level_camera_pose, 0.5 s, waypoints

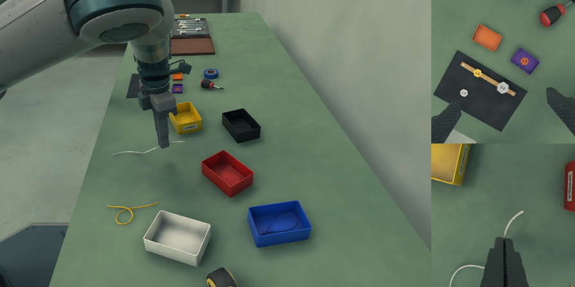R -139 526 670, 0 100 1, 49 1 -87, 1. L -214 435 1089, 0 100 0, 71 0 -70, 128. Camera 587, 0 62 78, 100 -1 0
R465631418500600501549501413001 L447609522500600500571500430128

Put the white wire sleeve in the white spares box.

R483600375500600500491500400000 L447609523500600500571500430128
